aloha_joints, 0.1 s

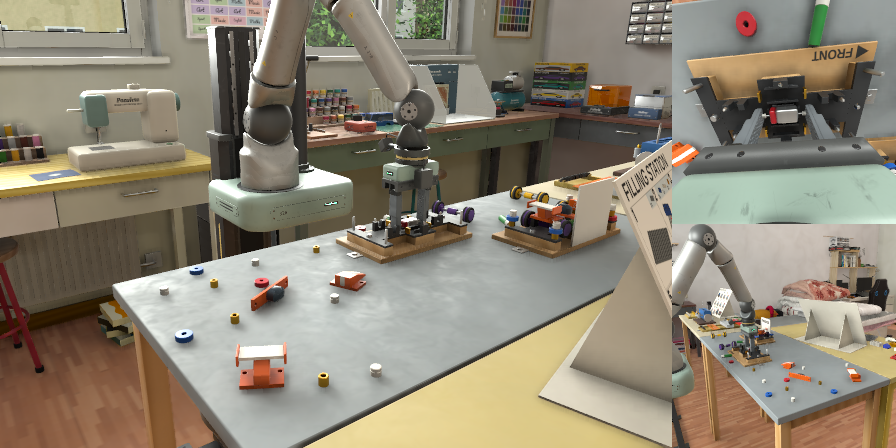R joints 8 25 26 124 -19 35 31, 440 99 44, 0 0 -100, -1 100 0, 60. Torso joints 465. Camera 1189 -623 373, -77 56 -31, 58 81 0
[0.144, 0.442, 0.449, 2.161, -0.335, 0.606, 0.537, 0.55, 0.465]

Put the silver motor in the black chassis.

[0.144, 0.442, 0.449, 2.161, -0.334, 0.606, 0.537, 0.70, 0.465]
